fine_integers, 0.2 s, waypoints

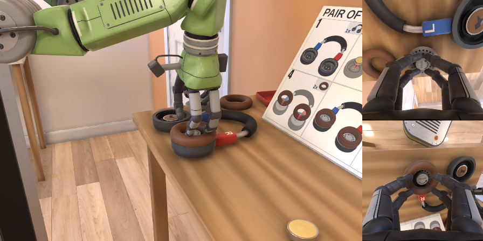R 421 -97 71, -8 23 -97, -36 90 24, 39, tips 18 -27 146, 18 27 147, -18 27 147, -18 -27 147. L 435 138 37, -1 1 -100, -97 -26 1, 3, tips 19 10 145, 18 -9 146, -18 -11 146, -18 12 146. Base. Camera 426 -704 317, -5 93 -38, 100 4 -3
42088,-9694,7114,5756,-30238,-3746,3856,1842,-2718,14642,1842,2738,14655,-1842,2738,14655,-1842,-2739,14690,43462,13839,3717,-24885,19171,199,313,1924,998,14481,1842,-915,14562,-1842,-1133,14561,-1842,1160,14596,0,0,0

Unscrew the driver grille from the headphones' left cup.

41862,-9668,6476,5769,-30109,-3907,4608,1850,-3435,14754,1842,2773,14663,-1842,2773,14663,-1842,-2791,14767,43517,13797,2034,-24820,19202,73,0,1859,513,14316,1842,256,14059,-1842,-2,14125,-1842,-141,14071,4,-15,-1
